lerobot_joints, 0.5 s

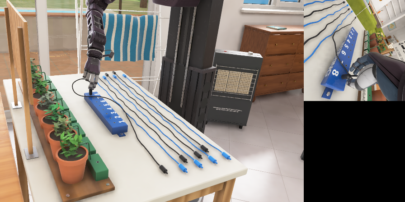R joints 26 52 -78 105 15 -29 15, 369 -132 74, 21 -12 -97, 50 87 0, 19, tips 13 24 105, 20 55 106, 5 55 105, -8 33 54, -18 33 49. Torso joints 841. Base. Camera 1025 857 536, -66 -63 -40, -72 69 9
{"j1.pos": 26.3, "j2.pos": 51.7, "j3.pos": -78.4, "j4.pos": 105.0, "j5.pos": 14.6, "j6.pos": -29.0, "j7.pos": 14.9, "grip.pos": 23, "thumb_x.pos": 12.7, "thumb_y.pos": 23.8, "thumb_z.pos": 104.8, "index_x.pos": 20.2, "index_y.pos": 55.0, "index_z.pos": 105.5, "middle_x.pos": 5.3, "middle_y.pos": 54.8, "middle_z.pos": 105.3, "ring_x.pos": -8.0, "ring_y.pos": 32.9, "ring_z.pos": 54.1, "little_x.pos": -17.6, "little_y.pos": 32.8, "little_z.pos": 49.0, "t1.pos": 840.8, "forward.pos": 0.0, "left.pos": 0.0, "turn_left.pos": 0.0}

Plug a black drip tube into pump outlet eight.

{"j1.pos": 25.7, "j2.pos": 51.0, "j3.pos": -78.3, "j4.pos": 103.4, "j5.pos": 14.1, "j6.pos": -28.0, "j7.pos": 14.8, "grip.pos": 24, "thumb_x.pos": 12.7, "thumb_y.pos": 23.5, "thumb_z.pos": 104.8, "index_x.pos": 20.2, "index_y.pos": 55.2, "index_z.pos": 105.6, "middle_x.pos": 5.3, "middle_y.pos": 54.9, "middle_z.pos": 105.3, "ring_x.pos": -9.0, "ring_y.pos": 33.5, "ring_z.pos": 55.6, "little_x.pos": -17.5, "little_y.pos": 32.9, "little_z.pos": 49.8, "t1.pos": 840.8, "forward.pos": 0.1, "left.pos": -0.2, "turn_left.pos": 0.0}
